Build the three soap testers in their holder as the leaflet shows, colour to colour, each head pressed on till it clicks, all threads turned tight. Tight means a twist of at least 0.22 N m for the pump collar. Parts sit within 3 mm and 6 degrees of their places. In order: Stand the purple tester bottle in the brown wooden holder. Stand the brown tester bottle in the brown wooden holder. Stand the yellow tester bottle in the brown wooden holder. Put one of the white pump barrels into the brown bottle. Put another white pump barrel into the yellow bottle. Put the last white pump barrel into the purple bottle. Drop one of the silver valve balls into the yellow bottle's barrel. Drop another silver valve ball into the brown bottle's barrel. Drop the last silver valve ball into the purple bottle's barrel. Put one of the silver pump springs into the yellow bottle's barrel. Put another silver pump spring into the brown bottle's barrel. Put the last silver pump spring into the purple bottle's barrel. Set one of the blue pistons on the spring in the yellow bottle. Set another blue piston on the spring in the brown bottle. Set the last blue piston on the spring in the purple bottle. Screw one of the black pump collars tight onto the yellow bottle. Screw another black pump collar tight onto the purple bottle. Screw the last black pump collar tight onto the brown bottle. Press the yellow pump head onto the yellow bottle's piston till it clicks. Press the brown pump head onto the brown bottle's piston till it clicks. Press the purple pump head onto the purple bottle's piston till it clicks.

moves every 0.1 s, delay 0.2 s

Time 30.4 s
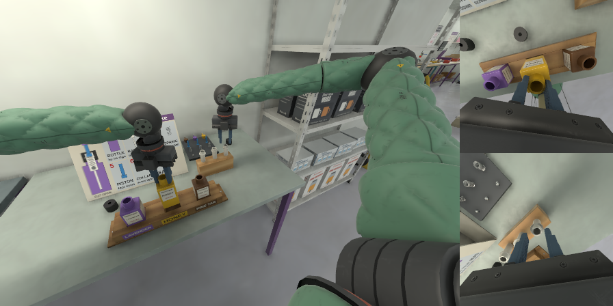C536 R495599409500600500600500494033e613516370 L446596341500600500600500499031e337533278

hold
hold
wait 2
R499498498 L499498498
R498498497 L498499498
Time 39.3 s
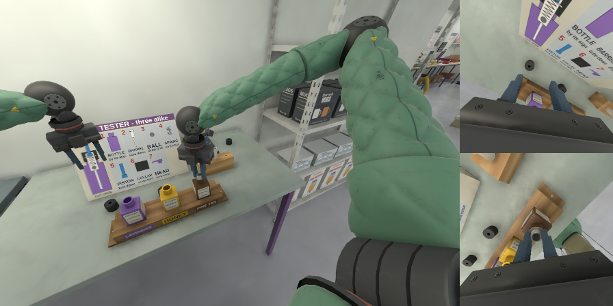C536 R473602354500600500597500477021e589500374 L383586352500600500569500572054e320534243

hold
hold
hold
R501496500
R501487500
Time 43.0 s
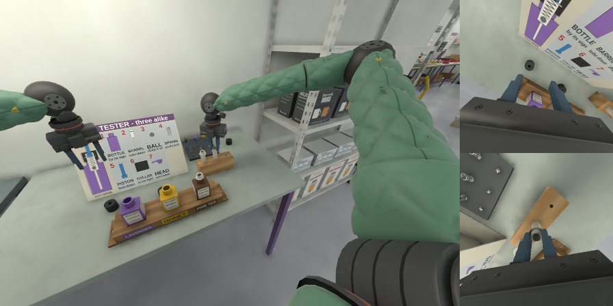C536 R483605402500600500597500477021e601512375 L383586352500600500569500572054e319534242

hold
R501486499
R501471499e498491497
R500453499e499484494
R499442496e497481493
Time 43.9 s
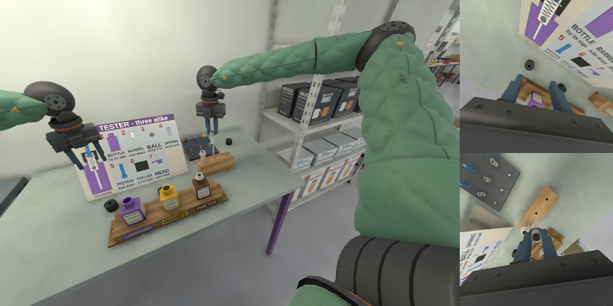C536 R481579399500600500597500477021e603503370 L383586352500600500569500572054e319534242

R468483446500500500500e468481501
R467487443e464481501
R466491441e460481501
R466493441e458482501
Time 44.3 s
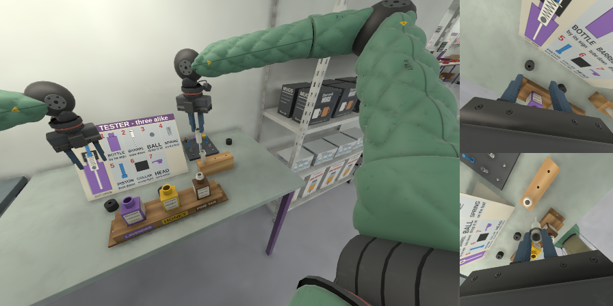C536 R469569378500600500597500477021e595493368 L383586352500600500569500572054e319534243

R467497442e455484501
R468501444e453486501
R472513450e454493503
R478526461e458501506
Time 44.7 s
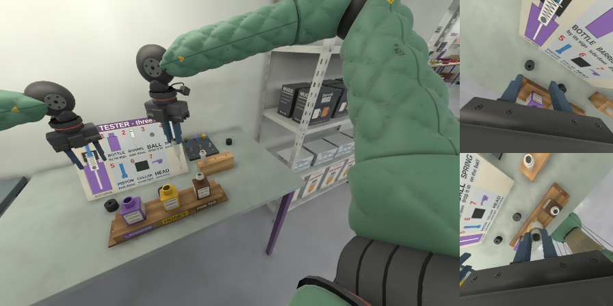C536 R454567354500600500597500477021e579483367 L383586352500600500569500572054e320534243

R489539478
R498542493
R502535499
R502521500
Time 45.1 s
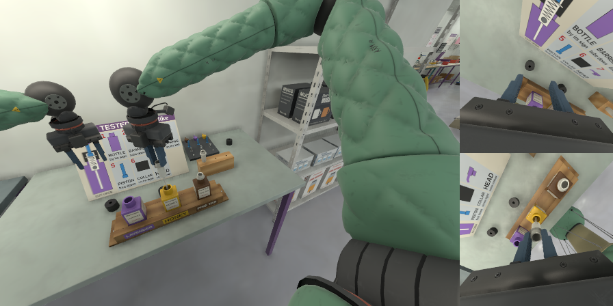C536 R447580341501600500597499477021e564481368 L383587352500600500569500572054e320534243

R502509499
hold
hold
hold
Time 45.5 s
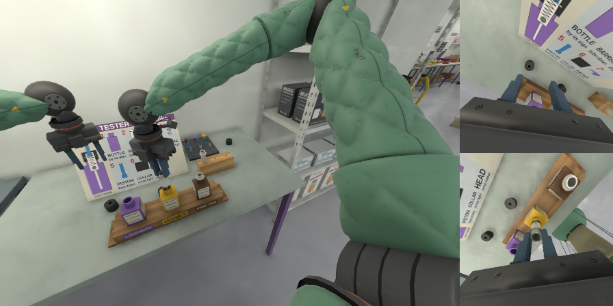C536 R447589341500600500597500477021e560486370 L383586352500600500569500572054e320534243

hold
hold
hold
hold
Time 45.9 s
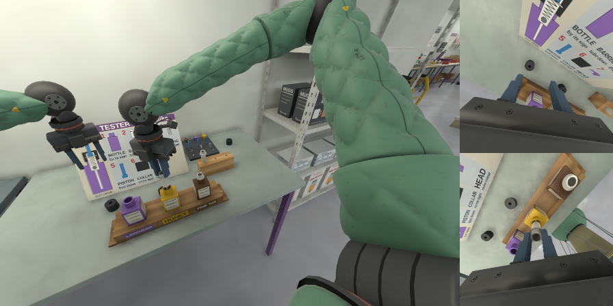C536 R447588341500600500597500477021e560486371 L383586352500600500569500572054e320534243

hold
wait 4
R502505500
R502512499
R501515499
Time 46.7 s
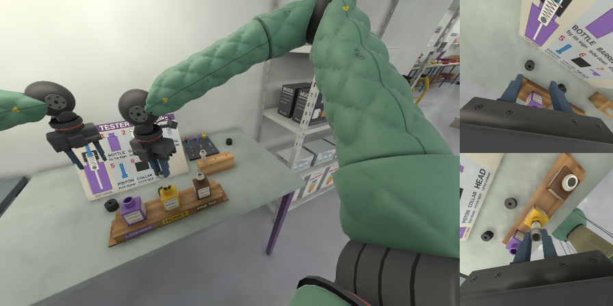C536 R447589341500600500597500477021e560486371 L383586352500600500569500572054e320534243

R501515499
R501516499e490509506
R501516499e490509505
R501515499
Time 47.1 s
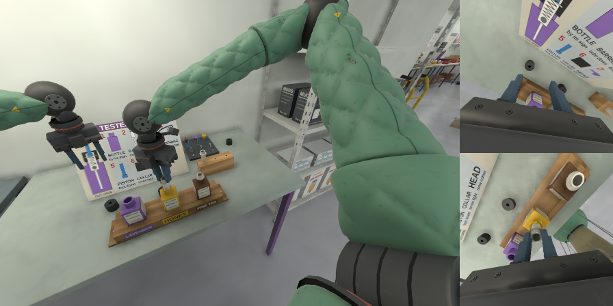C536 R447596341500600500597500477021e558488372 L383587352500600500569500572054e320534243

R502513500
R502507500
hold
hold
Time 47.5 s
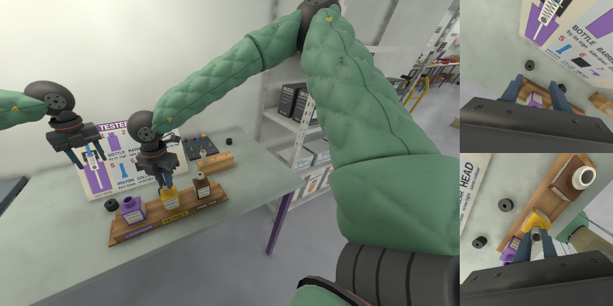C536 R447601341500600500597500477021e556490373 L383586352500600500569500572054e320533243

hold
R501498499500500500510
hold
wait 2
R501493500
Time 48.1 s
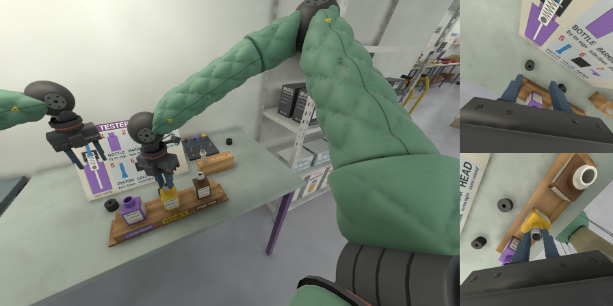C536 R447602341500600500597500477031e555490374 L383586352500600500569500572054e320533243

R501483500
R506478510
R514480528
R521486545
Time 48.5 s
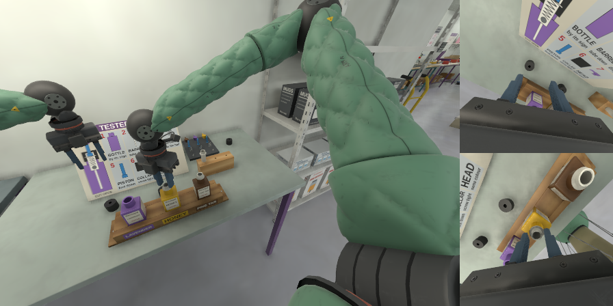C536 R447599341500600500597500477031e556489373 L383586352500600500569500572054e320533243

R524493552e534514505
R525497554e530515505
R524499553e527517505
R523501553501500500503e524520506
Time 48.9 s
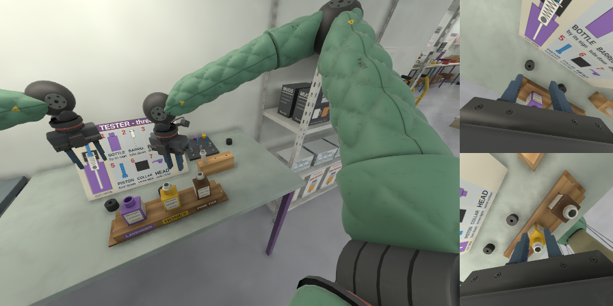C536 R454593358500600500597500477031e571492373 L383586352500600500569500572054e320533243

R524502554e521519505
R523503551e517517505
R520505544e511516505
R515508533
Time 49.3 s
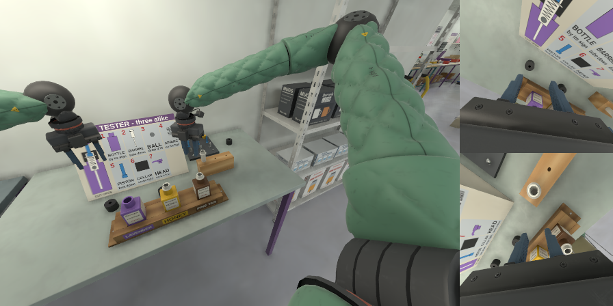C536 R463594380500600500597500477034e584498374 L383586352500600500569500572054e320534242

R509510519
R504508508
hold
hold
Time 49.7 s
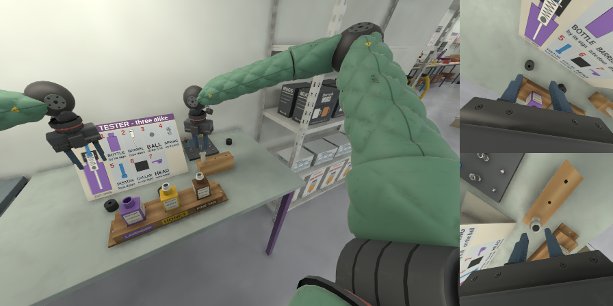C536 R469598395500600500597500477034e588503375 L383586352500600500569500572054e319534242

hold
R501498499
hold
hold
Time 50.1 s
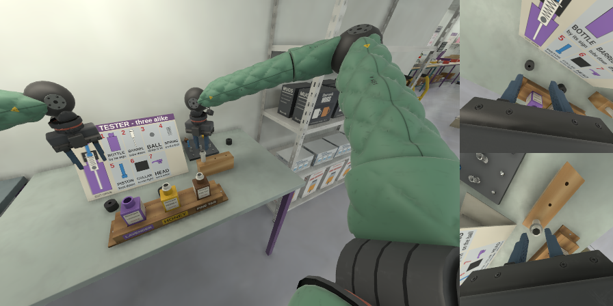C536 R469599396500600500597500477034e589504375 L383586352500600500569500572054e320534242

hold
hold
hold
R500499498
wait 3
R500504499
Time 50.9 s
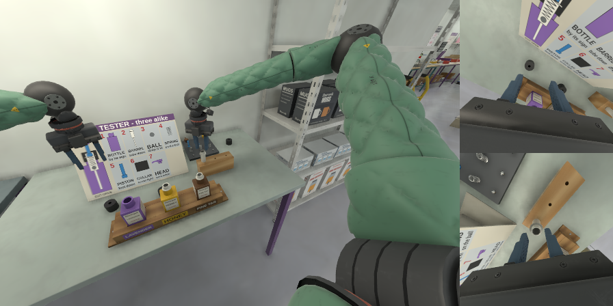C536 R469599395500600500597500477034e589504375 L383586352500600500569500572054e319534242

R500510499
R500514499
R501513499
R501507499
hold
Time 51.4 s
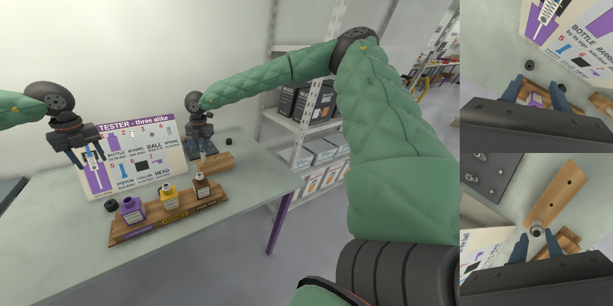C536 R469603395500600500597500477034e588505376 L383586352500600500569500572054e319534242

hold
R501498499500500500484
hold
hold
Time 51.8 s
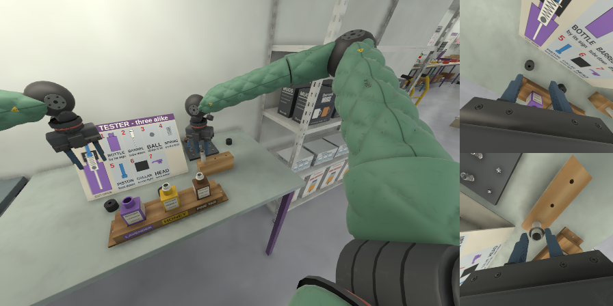C536 R469605395500600500597500477034e587506377 L383586352500600500569500572054e319534242

hold
hold
R501499499
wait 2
R501487499
R501473499e498492497
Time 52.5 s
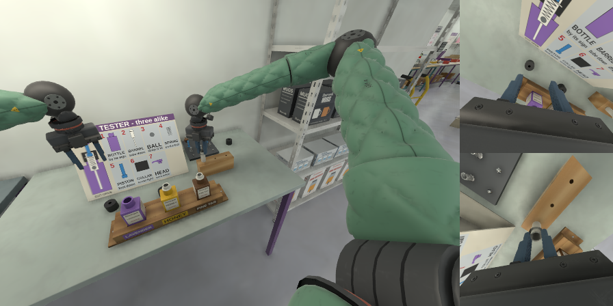C536 R469605395500600500597500477021e587506377 L383586352500600500569500572054e319534242

R501455499e500484493
R499444496e499482492
R490446485e491481493
R481456473e481480495
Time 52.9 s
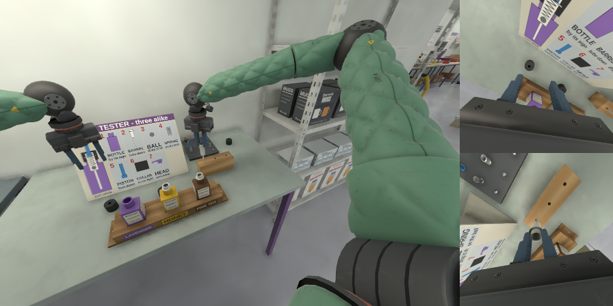C536 R469595395500600500597500477021e589502374 L383586352500600500569500572054e320534242

R471469461e470481498
R465478452e462482499
R463485448e458484499
R463487448e457485498
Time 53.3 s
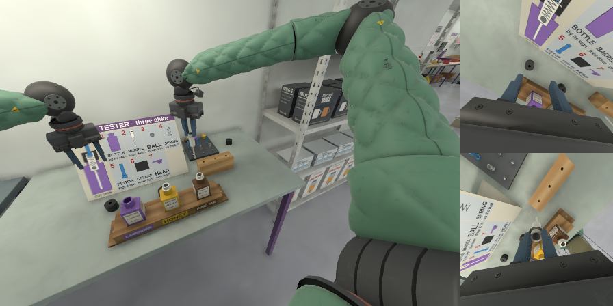C536 R462576386500600500597500477021e584492371 L383586352500600500569500572054e319534243

R463488447e454485498
R464490448e453487497
R463491447e451487495
R463493448e450489493
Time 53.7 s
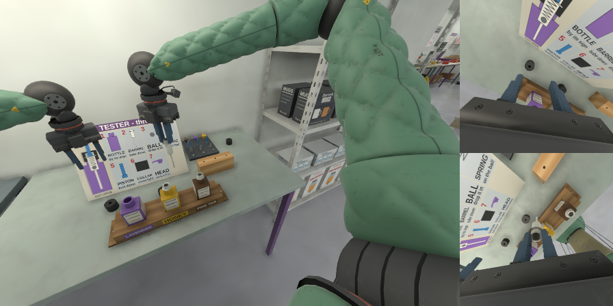C536 R444571361500600500597500477021e569484368 L383586352500600500569500572054e320534243

R463494448e449490492
R465498450e449494492
R470511457e452500495
R478525467
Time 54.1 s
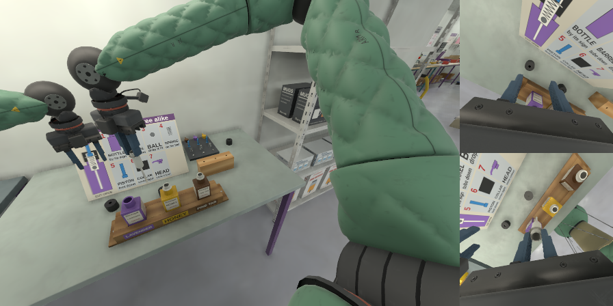C536 R428568339501600500597500477021e549476364 L383586352500600500569500572054e320534243

R489537482
R498540495
R502534499
R502520499
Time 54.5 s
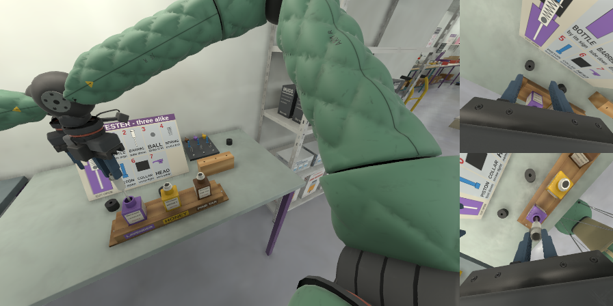C536 R420580328501600500597500476021e533476362 L384587352500600500569500572054e321534244

R501508499
R501501499
hold
hold
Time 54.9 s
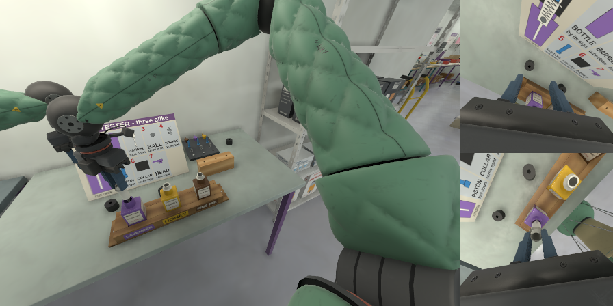C536 R420589327500600500597500477021e529480364 L384587352500600500569500572054e320533243

hold
hold
hold
R502498499
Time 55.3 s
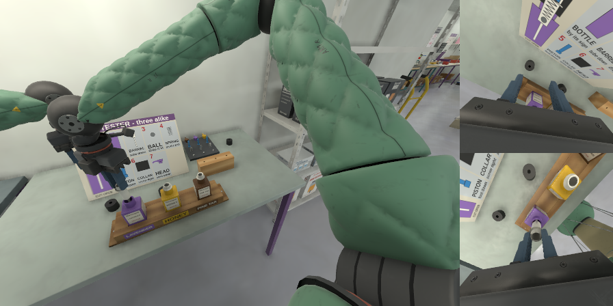C536 R420589328500600500597500477021e529480364 L384587352500600500569500572054e320534243

hold
R502498500
hold
hold
hold
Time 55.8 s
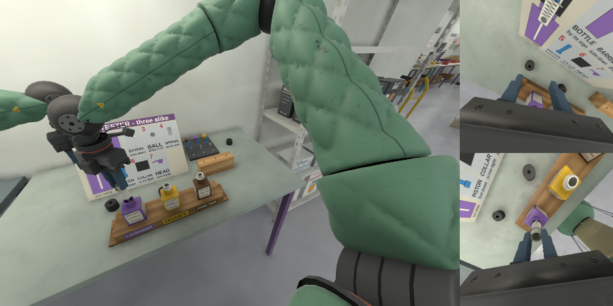C536 R420588328500600500597500477021e529480364 L384587352500600500569500572054e320534243

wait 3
R501502499
R501506498
R501511498
R501515499
R502518500
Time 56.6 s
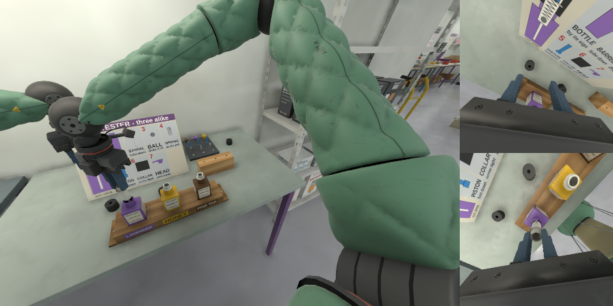C536 R420590328500600500597500477021e528481364 L384586352500600500569500572054e320534243

R502519499
R501518499
R501516499
R502509499
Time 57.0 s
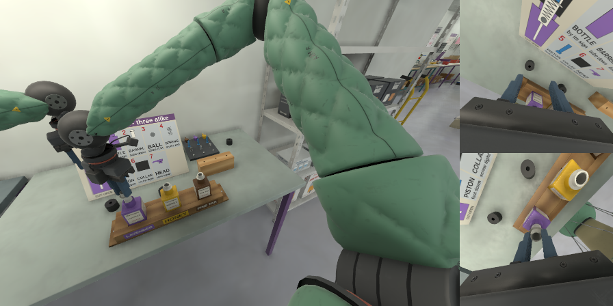C536 R420598328500600500597500477021e526484365 L384587352500600500569500572054e320534243

R502502499
hold
hold
R501499499500500500510
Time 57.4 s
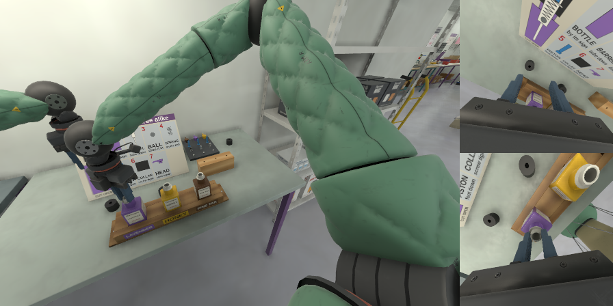C536 R420602327500600500597500477021e524486366 L384587352500600500569500572054e320533243

hold
hold
hold
R502492500
R502481500e504496499
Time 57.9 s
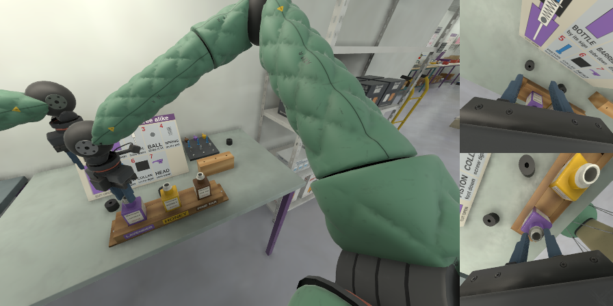C536 R420602327500600500597500477031e523486366 L384587352500600500569500572054e320534243

R510474510500503501500
R523476526499508502500
R534481541499511502500
R537486549498513502500
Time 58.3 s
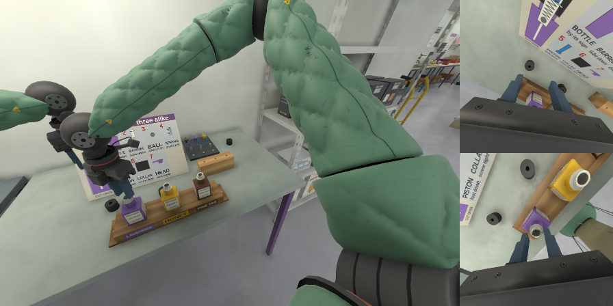C536 R420598328500600500597500476031e528483365 L384587352500600500569500572054e321533243

R535490552498514502497
R532494554498515502500
R528495555499515502500e539512507
R525498555499515502500e532514507
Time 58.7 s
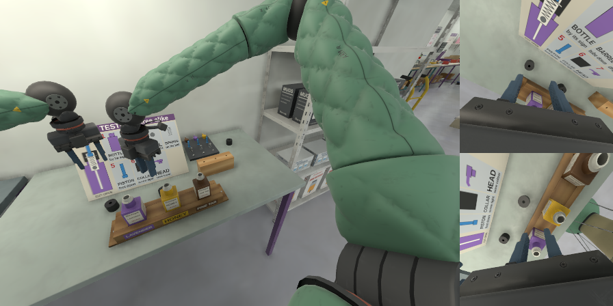C536 R434591348496600498591502458031e550484369 L384587352500600500569500572054e320534243

R522500557498515502500e527517509 L501498499
R519503558498514502500
R515507560498515502500
R512510561498515502497
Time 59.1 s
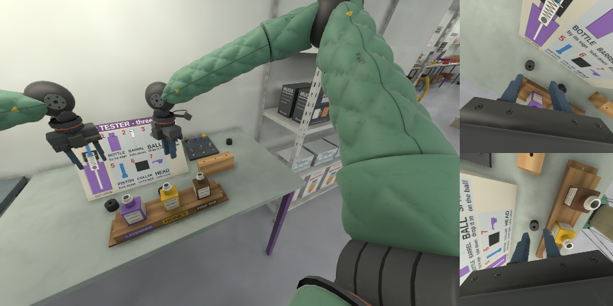C536 R445590372492600496579503439028e567488372 L383586352500600500569500572054e320534243

R508514558498514502500
R505518558498514502500e499542520
R501523555498513502500e493545521
R499530553498512501500e484539518
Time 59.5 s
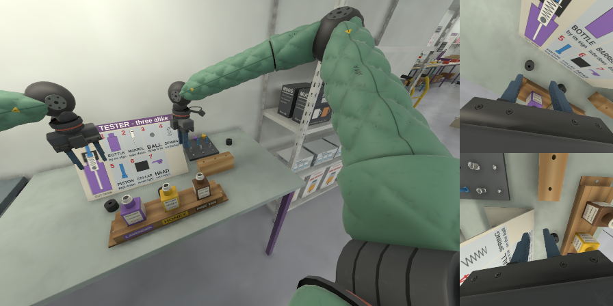C536 R449594394489599494566503425028e573497375 L383587352500600500569500572054e320534242

R497536546498510501500e477534516
R496544537499509501500e476535515
R496543525500506501500e478533513
R498536514500503501500e481527510
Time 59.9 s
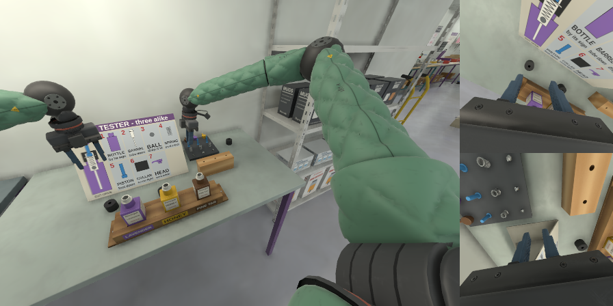C536 R449607420486599492550500413025e570511382 L383586352500600500569500572054e320533242

R500527505e485522508
R500518500
R500511499
hold
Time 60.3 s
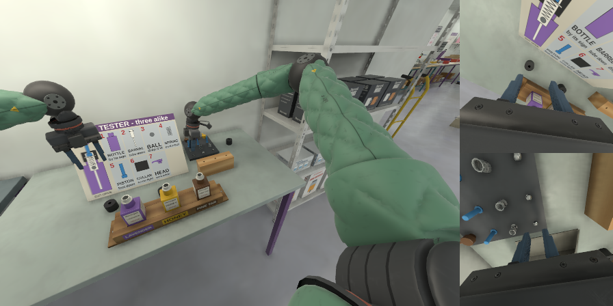C536 R448623427485598492545499411025e566520385 L383586351500600500569500572054e320533242

R501500499
hold
hold
hold
hold
